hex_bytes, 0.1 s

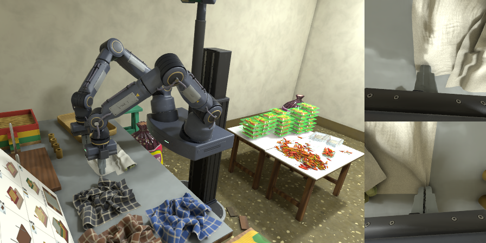R -398 597 1041, 1 100 0, -83 1 -56, 2. L -274 597 857, 0 100 0, 83 0 56, 0. Base. Camera 1390, 3 39 92, 100 -7 0

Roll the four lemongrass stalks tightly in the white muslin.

7FE84B800800800800F7F7FB7BC800800800800FD9800800800
